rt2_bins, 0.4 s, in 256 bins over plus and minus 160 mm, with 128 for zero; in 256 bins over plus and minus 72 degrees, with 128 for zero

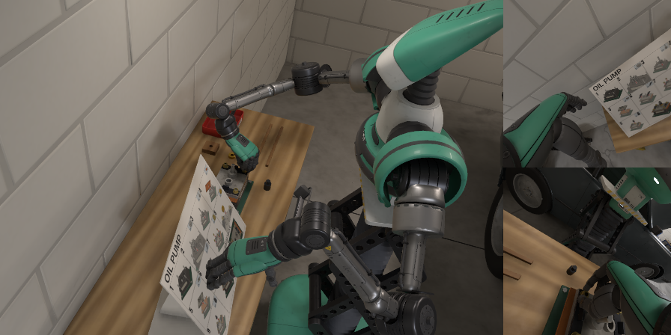R 405 -137 86, 0 0 -100, -94 33 0, 0, tips 17 37 123, 16 60 124, 6 43 71, -9 40 63, -21 39 57. L 373 465 342, 0 0 -100, -100 0 0, 96, tips 15 12 123, 21 -106 124, 4 -106 125, -13 -107 122, -28 -104 102. Base. Camera 390 1023 1132, 0 -74 -67, -99 -9 11

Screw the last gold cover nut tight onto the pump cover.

0 128 128 128 128 128 61 255 128 130 128 128 126 128 128 128 126 128 128 126 128 129 126 128 128 128 128 128 128 0 128 128 128 128 128 128 128 128 128 128 128 128 128 128 128 128 128 128
